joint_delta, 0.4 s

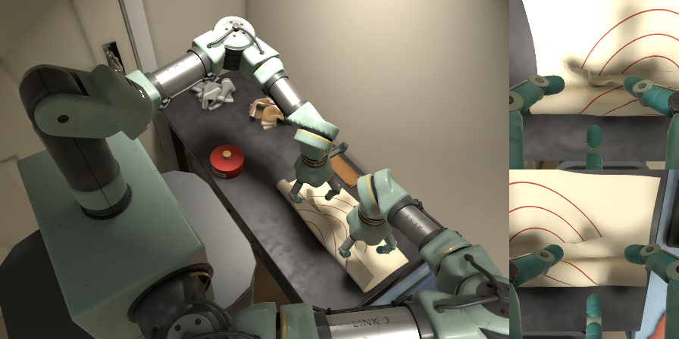R joints 99 34 -114 112 -122 81 -4, 482 -152 917, 13 0 -99, -49 -87 -6, 71, tips 0 -44 146, 38 22 146, -38 22 147. L joints 94 16 -107 105 -124 88 5, 476 29 917, 13 1 -99, 50 -86 6, 70, tips 0 43 147, 37 -22 147, -37 -21 147. Torso joints 390. Base. Camera 36 -342 1732, 34 50 -80, 84 -55 2

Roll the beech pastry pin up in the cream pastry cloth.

R494510481617355512642512t500494500i506503500m494503500 L502490474604380515637513t500507500i506497500m494497500
